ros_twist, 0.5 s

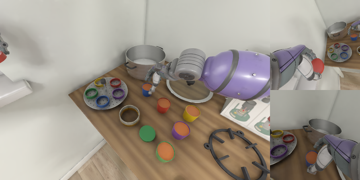R 535 -47 921, -3 35 -93, 100 8 0, 72, tips 15 3 125, 24 90 125, 6 90 125, -10 40 66. L 371 339 1151, 0 0 -100, -100 9 0, 52, tips 15 -14 124, 24 -81 125, 6 -81 125, -10 -43 56. Base. Head 3 47. Camera 179 4 1269, 68 3 -73, 5 -100 0

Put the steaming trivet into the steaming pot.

right_twist: {linear: {x: 0.017, y: 0.139, z: 0.117}, angular: {x: -0.08, y: -0.02, z: 0.03}}
right_gripper: {position: 0.072}
right_thumb: {thumb_x: 0.000, thumb_y: 0.000, thumb_z: 0.000}
right_index: {index_x: 0.000, index_y: 0.000, index_z: 0.000}
right_middle: {middle_x: 0.000, middle_y: 0.000, middle_z: 0.000}
right_ring: {ring_x: 0.000, ring_y: 0.000, ring_z: 0.000}
left_twist: {linear: {x: 0.000, y: 0.000, z: 0.000}, angular: {x: 0.00, y: 0.00, z: 0.00}}
left_gripper: {position: 0.037}
left_thumb: {thumb_x: 0.000, thumb_y: 0.000, thumb_z: 0.000}
left_index: {index_x: 0.000, index_y: 0.000, index_z: 0.000}
left_middle: {middle_x: 0.000, middle_y: 0.000, middle_z: 0.000}
left_ring: {ring_x: 0.000, ring_y: 0.000, ring_z: 0.000}
cmd_vel: {linear: {x: 0.000, y: 0.000}, angular: {z: 0.000}}
head: {pan: 0.00, tilt: 0.00}
